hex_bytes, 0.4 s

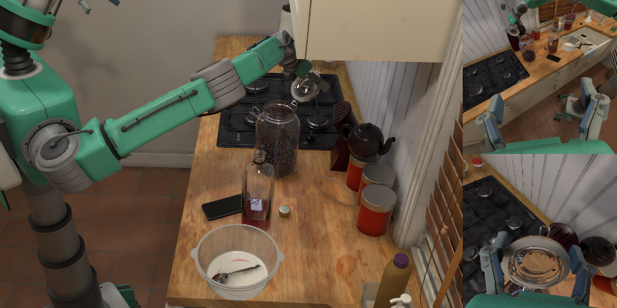R 256 703 1310, 60 70 38, 54 1 -84, 98. L -406 524 1469, 69 56 -46, -48 -12 -87, 116. Base. Camera 996, 0 60 80, 100 1 0

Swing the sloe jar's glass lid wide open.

8027FC80C80080080000B802805802800800800000800800800
